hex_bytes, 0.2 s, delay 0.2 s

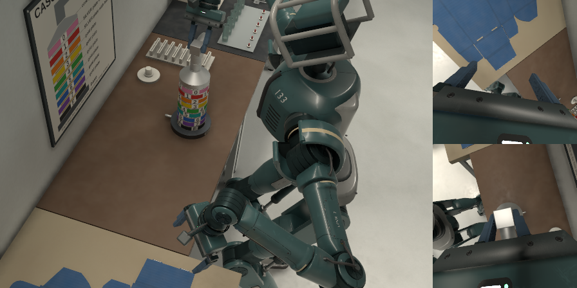R 32 1042 1315, -18 87 -46, -93 0 37, 34. L 31 1127 679, -36 93 9, -42 -25 87, 110. Base. Camera 2141, 6 74 66, 100 -9 0

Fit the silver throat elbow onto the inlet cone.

800800800800800800708800800800800800800000800800800
